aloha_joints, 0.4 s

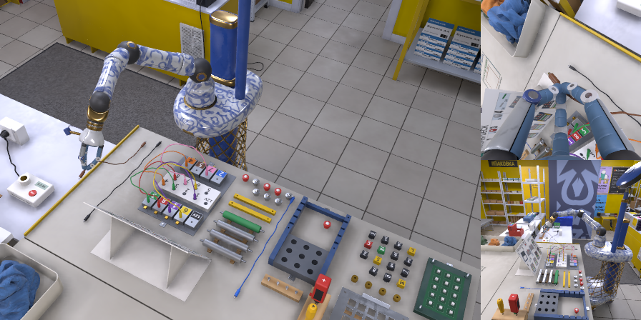R joints 47 62 80 77 -77 56 -151, 735 -77 1076, 56 2 -83, -83 -4 -56, 0, tips 0 -5 147, 6 4 148, -7 4 148. Torso joints 572. Base. Camera 1516 963 2382, -62 -31 -72, -49 87 4
[0.828, 1.088, 1.391, 1.347, -1.341, 0.984, -2.634, 0.00, 0.000, -0.005, 0.147, 0.006, 0.004, 0.148, -0.007, 0.004, 0.148, 0.572, 0.000, 0.000, 0.000]

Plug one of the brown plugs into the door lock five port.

[0.841, 0.953, 1.523, 1.444, -1.106, 1.292, -2.687, 0.04, 0.000, 0.009, 0.140, -0.012, -0.006, 0.137, 0.010, -0.006, 0.137, 0.573, 0.000, 0.000, 0.000]
